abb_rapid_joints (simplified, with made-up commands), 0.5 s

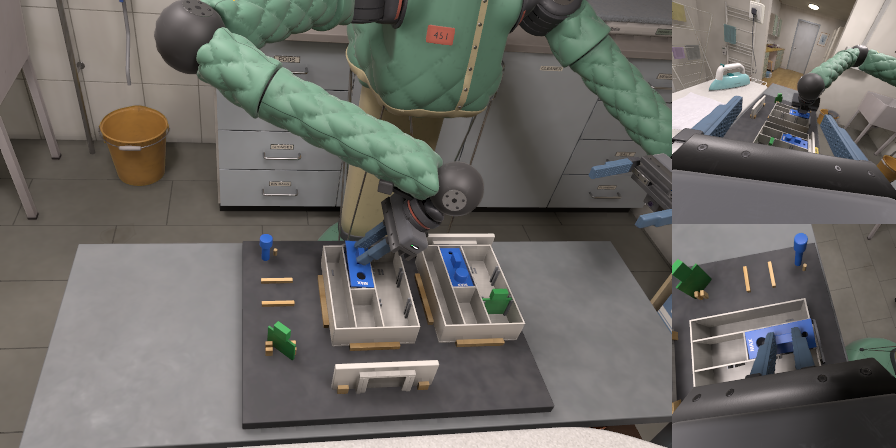R joints 101 44 -110 111 -98 112 153, 708 -301 100, -11 -60 -79, -99 2 11, 22. L joints 49 41 -35 109 115 -47 140, 782 78 293, 17 -98 -7, -99 -17 1, 110. Torso joints 655. Camera 1408 -528 825, -72 17 -67, 13 98 11
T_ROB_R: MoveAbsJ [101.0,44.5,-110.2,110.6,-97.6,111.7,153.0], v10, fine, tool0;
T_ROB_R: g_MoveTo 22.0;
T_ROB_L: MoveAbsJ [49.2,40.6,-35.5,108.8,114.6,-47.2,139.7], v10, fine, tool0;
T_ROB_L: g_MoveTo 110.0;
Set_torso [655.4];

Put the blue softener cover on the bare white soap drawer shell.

T_ROB_R: MoveAbsJ [103.8,47.6,-113.0,113.6,-98.5,101.4,154.8], v30, fine, tool0;
T_ROB_R: g_MoveTo 0.0;
T_ROB_L: MoveAbsJ [49.3,40.6,-35.5,108.8,114.7,-47.2,139.7], v10, fine, tool0;
